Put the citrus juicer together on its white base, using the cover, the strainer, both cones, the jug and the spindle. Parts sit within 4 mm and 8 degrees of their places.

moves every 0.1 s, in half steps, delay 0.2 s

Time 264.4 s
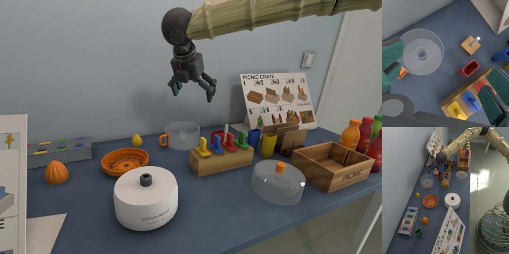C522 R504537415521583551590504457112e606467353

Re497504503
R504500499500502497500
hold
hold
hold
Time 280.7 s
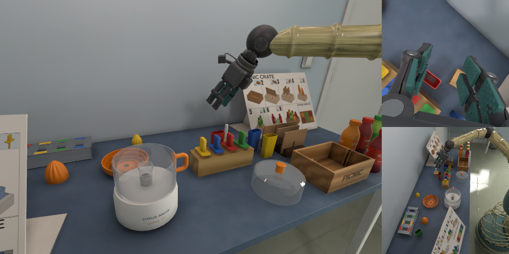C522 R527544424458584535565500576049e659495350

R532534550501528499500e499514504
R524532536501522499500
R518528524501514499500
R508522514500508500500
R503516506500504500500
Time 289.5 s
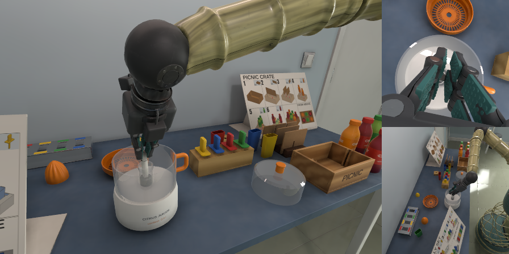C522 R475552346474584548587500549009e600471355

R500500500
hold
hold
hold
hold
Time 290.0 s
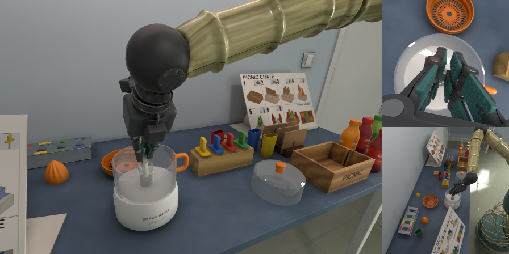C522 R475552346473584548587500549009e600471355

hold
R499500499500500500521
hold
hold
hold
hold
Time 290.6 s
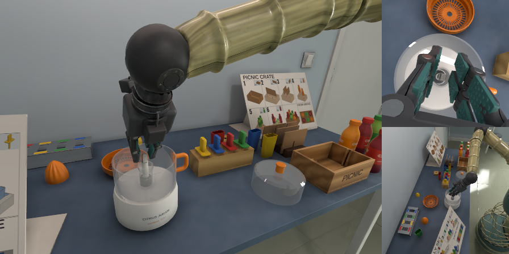C522 R475552346473584547587500549030e600471355

hold
R500492500
R500482500
R500468500
R497460503
R496460513
R494464523500498500500
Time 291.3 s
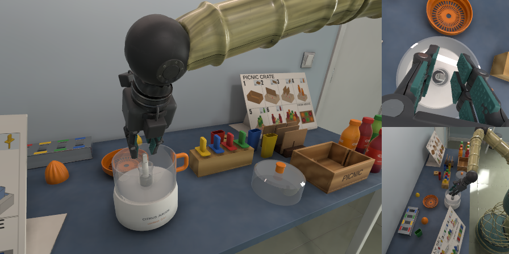C522 R475549346473584548587500549030e601469354

R491472537500496500500
R488484548500496500500
R483502562500496500500
R480520573501494501500
R480536582501492501500e500542520
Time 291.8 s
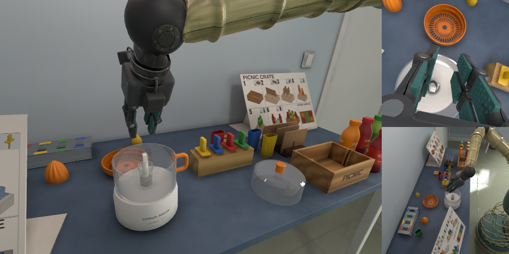C522 R473540354472584547586500550030e603467353

R480546588501492501500e496550521
R477548588501492501500e491548520
R475548586501492501500e487546518
R478550583501494501500e486544517
R480552579501494501500e484544515
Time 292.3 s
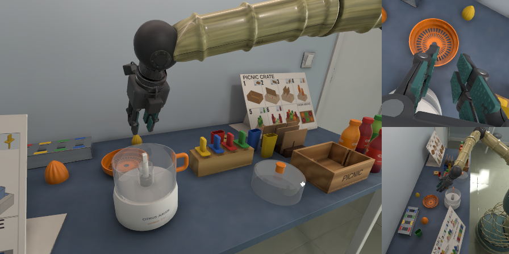C522 R467550376469584545583500556030e602478358

R481550569501494501500
R484546558501494501500
R488538542
R493532530503498500500
R496526516
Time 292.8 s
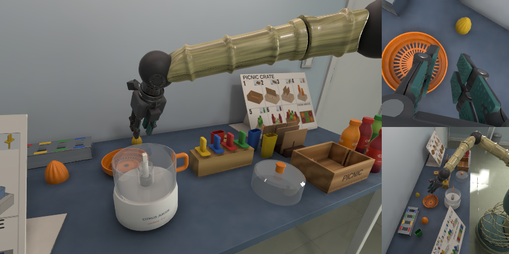C522 R461563396467584543580500560030e598489361

R497520506500498500500
hold
hold
hold
R501506499
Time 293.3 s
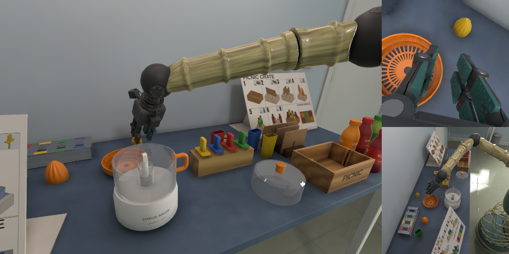C522 R460569401466584543579500562030e596493362

R501516499500500500497
R501532499
R501542499
R501546499
R501542499
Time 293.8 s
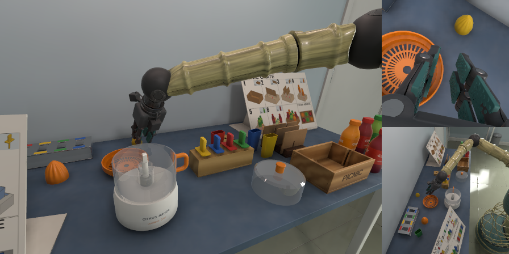C522 R461573401466584543579500562027e596494363

R501534499
R500524497
R499514499
R500506500
R500502500
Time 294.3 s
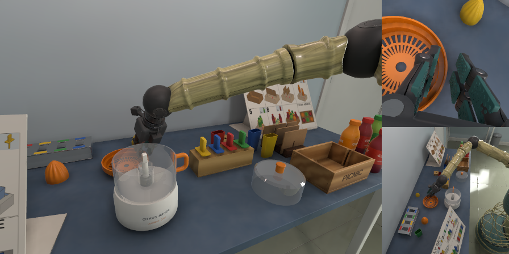C522 R461583400466584543579500562027e595499364

R500500500501500501473
hold
hold
hold
hold
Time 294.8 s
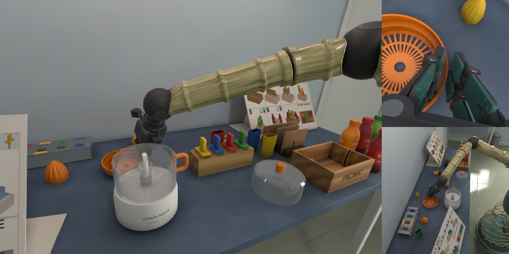C522 R461584401466583544579500562011e595500364

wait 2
R500490500
R500480500
R499462499
R500448497e507480496
R501430499e510470493
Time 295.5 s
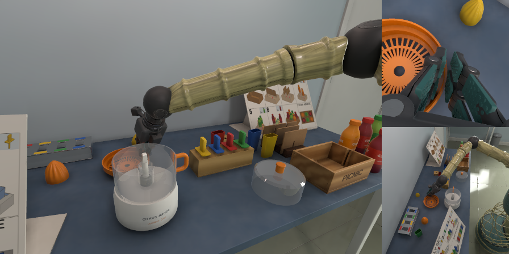C522 R461582401465583544579500562010e595498364

R503416497e510460490
R504402490e514456489
R509400480
R517404469499500499500
R523410458499498499500
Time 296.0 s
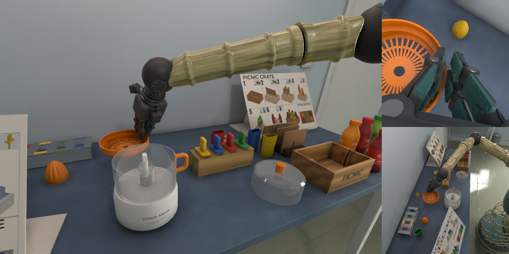C522 R461562400465583544579500562010e598490362

R530418448
R536428437499496499500
R541444428
R544462423497496500500
R546486421497496500500e550488490
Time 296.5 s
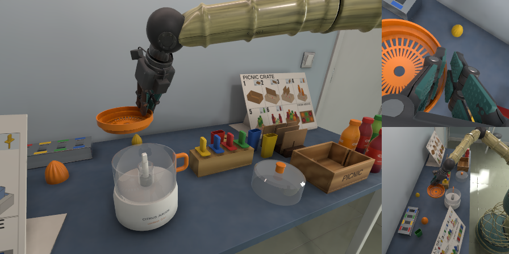C522 R469539387465583543577500563010e608476357

R546502421499496499500e547496493
R541520428499496499500
R534530438
R526534452
R520532463499498499500
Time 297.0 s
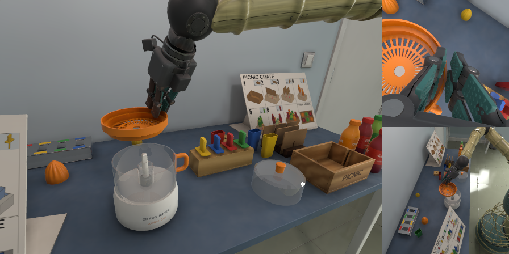C522 R481535367463583541575500566010e621472354

R511526477
R504518490
R501510496
hold
hold
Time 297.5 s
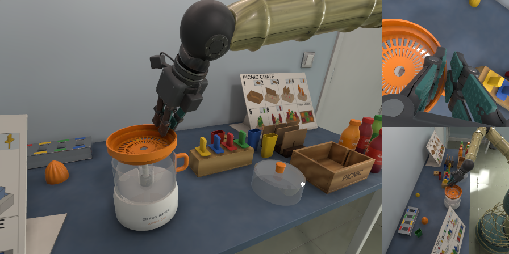C522 R486543359463584541574500567010e623473354

hold
R500500500499500501500
R500504500499500504500
R501506501497500506500
R501508501
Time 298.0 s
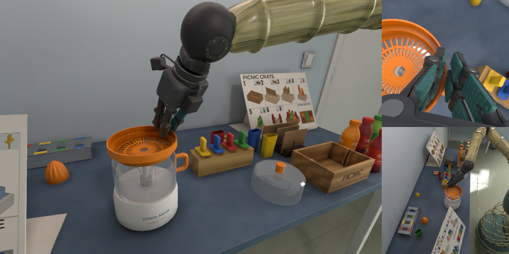C522 R486543358463584540574501567010e624474354

R500510500499500501500
R499510499
R499510499
R500510500
R500510500
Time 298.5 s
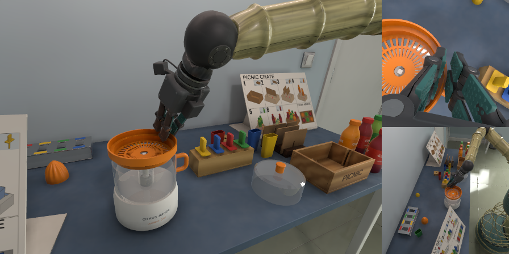C522 R486546359461583539574503567010e625476355

R500508500
R500510497
R500510497
R500510500
R500510500
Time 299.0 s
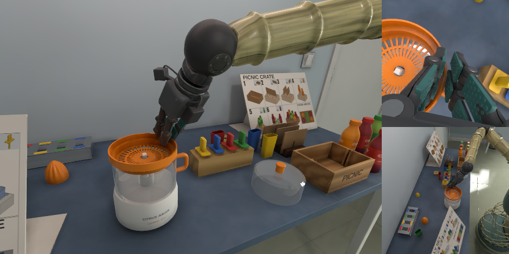C522 R486549358461583539574503567010e625477356

R500510500
R499510499
R499510499
R500510500
R500500500
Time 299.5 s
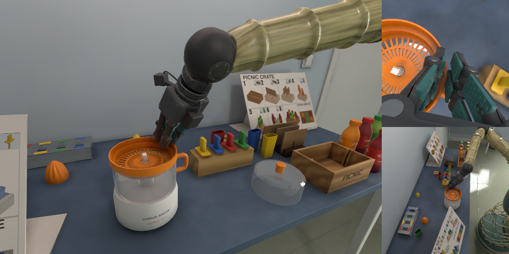C522 R486551359461583539574503567010e624478356

hold
hold
hold
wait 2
R499500499500500500516
hold
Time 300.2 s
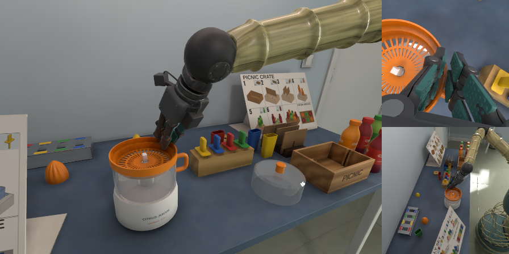C522 R486551359461583539574503567010e624478356

hold
hold
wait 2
R501492499
R501482499
R500468500
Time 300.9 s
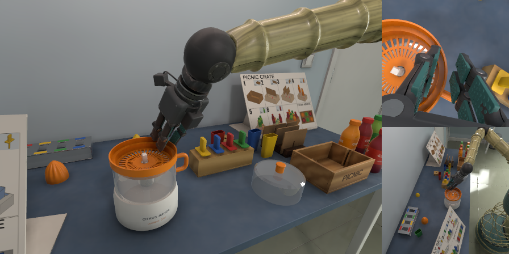C522 R486551359461583539574503567027e624478356

R496458504
R491456514
R486460523500500500504
R479468535
R471478548500502500508
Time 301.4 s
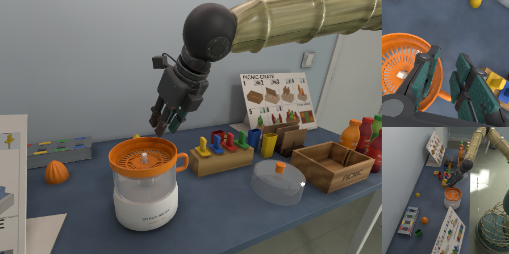C522 R485542361461583539574503567027e625474354

R464498561501502499500
R460516573503502500504e463520514
R456530580e457534520
R454538585503502500504
R453540586
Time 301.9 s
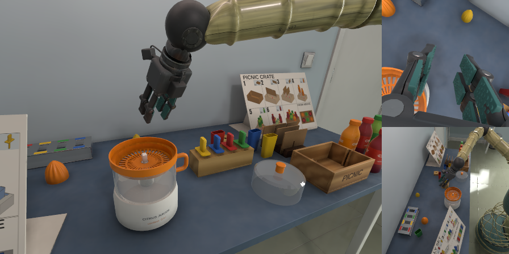C522 R476541376462583540575503566039e618475356

R451538585503502500505
R451538585
R451540587503502500504
R451540587
R451540585504502501504
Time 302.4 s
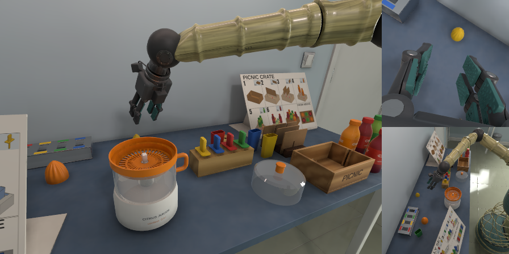C522 R463551400463584541576502565051e603483360

R454542582
R457544579503502500503
R463544568503502500500
R469540554
R476534541
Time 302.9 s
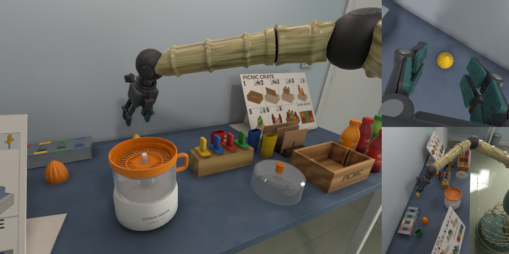C522 R450562422465583542577500564060e586494362

R483530531
R489524517
R496518507
R500508503
hold
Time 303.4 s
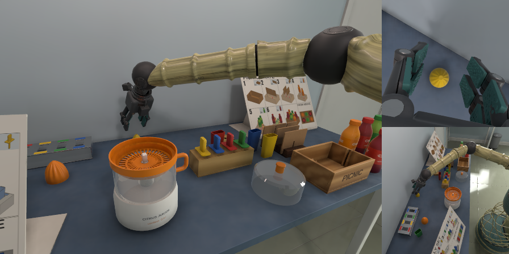C522 R445571431464583543577500563060e576503362

hold
hold
R500506497e504508501
R501516499500500500497e503514503
R503532500
R503544500
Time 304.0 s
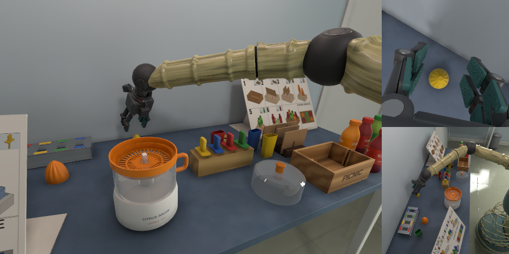C522 R445572431464583544577500563060e576504362

R501546499
R500542500
R500534500
R500526497
R500514497
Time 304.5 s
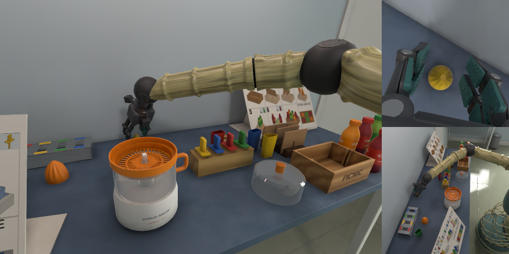C522 R446582431464583543577500563057e576509363

R500506500
R500502500
hold
R499498499500500500460
R500498500501500501460
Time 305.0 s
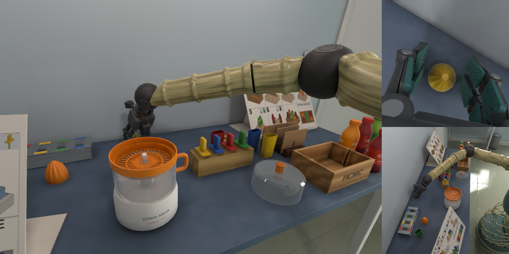C522 R446587431464583543577500563057e575511363

R500500500500500500460
R500500500500500500490
R500500500500500500490
R500500500501500499490
hold
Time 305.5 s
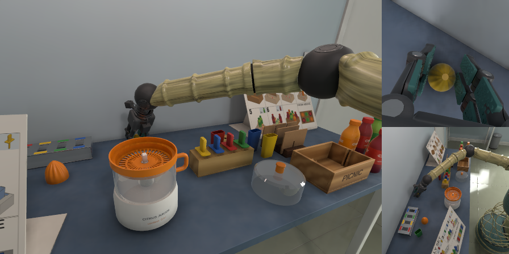C522 R446586431464582544577500563040e575511363

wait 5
R500502500
hold
hold
R500494500
R500484500
R501468499
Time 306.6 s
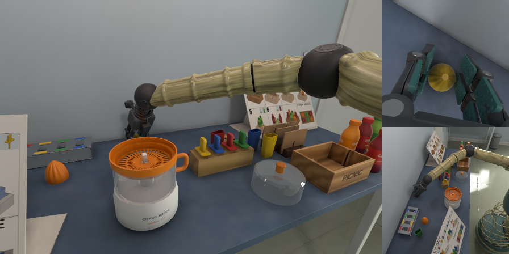C522 R446586431464582544577500563040e575511363

R501454496
R504442487499502501500
R507436479500504500500
R512428466500504500500
R514426455500506500500
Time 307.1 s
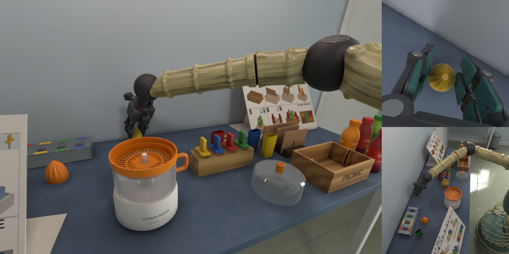C522 R446577430464582544578500563040e577505363

R519428442499508499500
R522434431499508499500
R526438424499508499500e535448490
R527442420499510499500e534450489
R529444415499512499500e531450486
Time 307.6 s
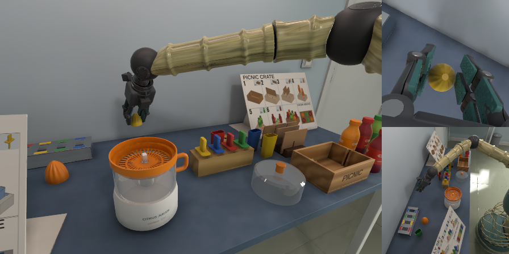C522 R451558417467582547581500558040e585490361

R527448414499510499500
R529456413499510499500
R529462410499512499500
R529472407499512499500
R529480404499512499500
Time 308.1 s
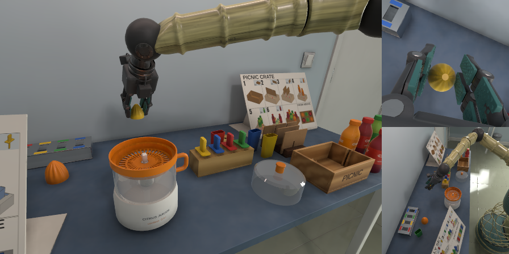C522 R459544394471582550586500550040e594477357

R533488403499512499500
R535496401499512499500
R532504404499512499500e501478490
R527510411499512499500
R525516422499510499500
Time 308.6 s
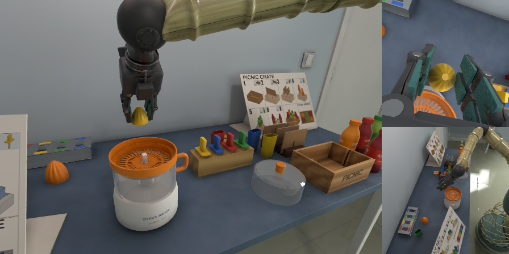C522 R468539368477582553591500541040e598466352

R520518435499508499500
R516518451499506499500
R512520463499504499500
R507518479
R501514490499502499500
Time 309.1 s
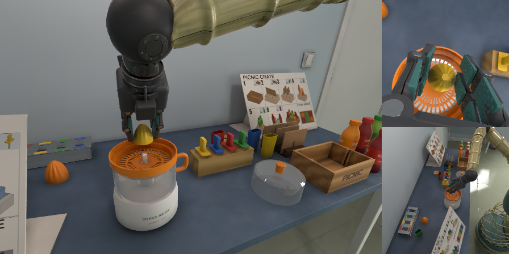C522 R475542349481582554594500533040e597462350

R500508497
hold
hold
hold
R499502499
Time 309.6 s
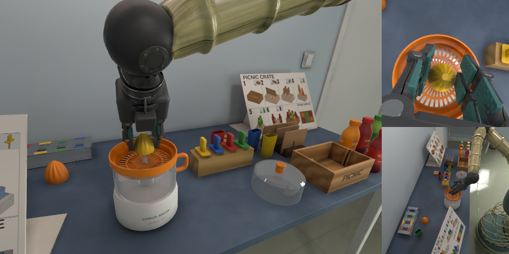C522 R476546346483583554595499531040e595462350

R497504500
R499508501
R500510500
R499510499
R499510499
R499510499
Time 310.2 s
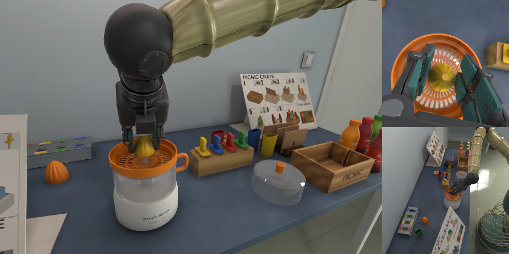C522 R475547347483583554595499531040e594463351

R500512500
R500500500
hold
hold
hold
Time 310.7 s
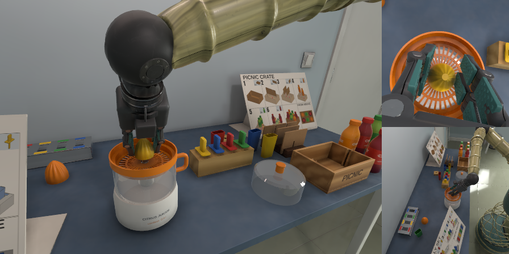C522 R475549346483582554595499531040e594464351

hold
hold
R500500500500496500500
R499502499500486500500
R499502499500476500500
R499504499500468500500
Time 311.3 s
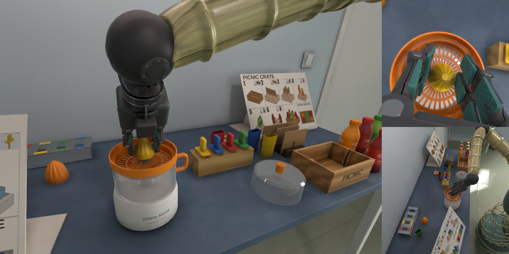C522 R475549346481583553594499534040e594464351

R497504500499464501500
R497502500499462501500
R499502499499464501500
R499504499500466500500
R497504497500472500500
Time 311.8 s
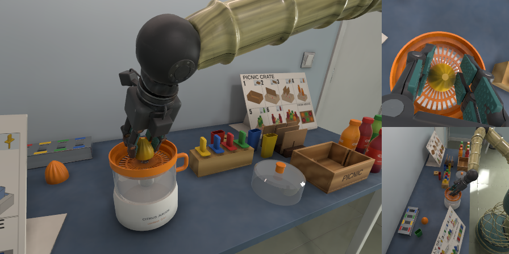C522 R475549346466583545579500561040e604467353

R499502499500482500500
R499500499500490500500
R500500500
R500502500
hold
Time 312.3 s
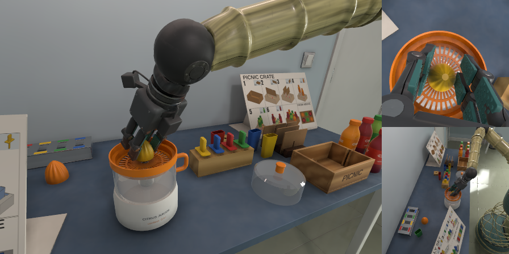C522 R474549346458582538566499575040e610470354

hold
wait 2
R500504500
R500506500
R499508499
R499510499
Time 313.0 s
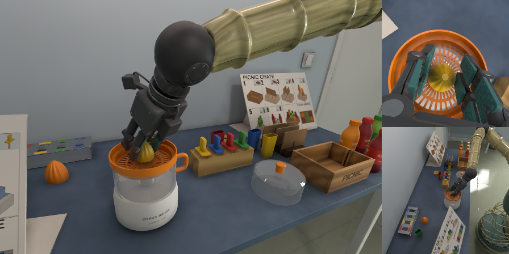C522 R474550346458583538567499575040e610471355

R500510500
R500510500
R500508500
R500510500
R500500500
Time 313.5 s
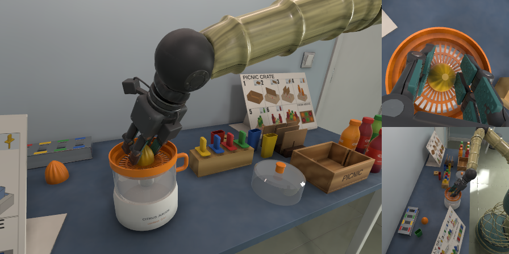C522 R474552346458582538567499575040e610472355

hold
hold
hold
hold
hold
R499500499500500500515
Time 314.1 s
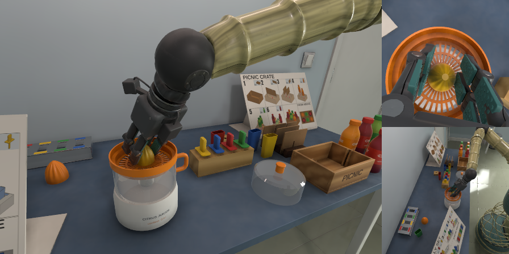C522 R474552346458583538567499575040e610472355

hold
hold
hold
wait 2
R500492500
R500480500
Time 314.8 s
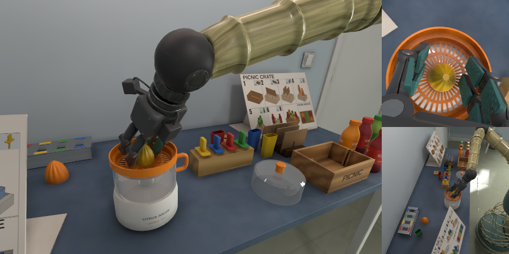C522 R474552346458583538567499575055e610472355

R500464500
R497452500
R493444501
R487442504500498500503
R474446508
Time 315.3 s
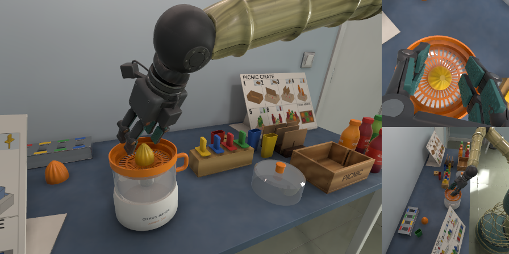C522 R474544346458582538567500575055e611468353

R462458512500498500505
R445482518500498500500
R433502524500496500503
R421522528500496500500
R412536531500496500503e421534514
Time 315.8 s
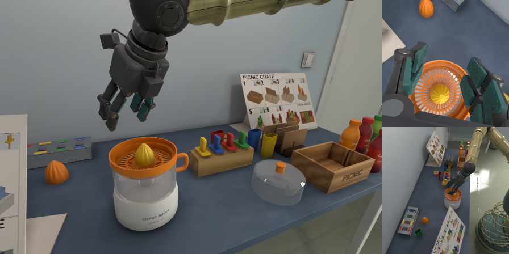C522 R464534349457583537565500576063e606463351

R406544533501494501500
R405546535501494501504
R406546533500496503500
R408546529500496503503
R408546532501494501500
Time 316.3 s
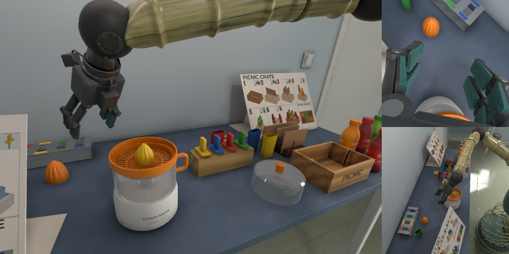C522 R440544358456583534562500579071e584472353

R406546533501494501503
R411548532501494501500
R416548529
R426548525503496503500
R438548522503496503503
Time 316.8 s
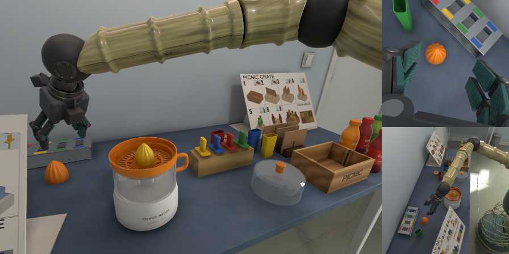C522 R415556367455583532558500582077e561484353

R455540517
R466532511501498501500
R480526506
R491518503
R499510501
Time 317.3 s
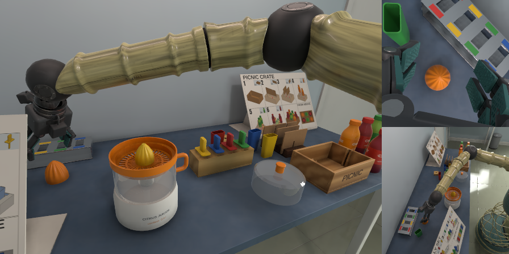C522 R401567371453583531555500583080e547495350

hold
hold
hold
R501508499500500500497
R504518499500500500494
R506534497
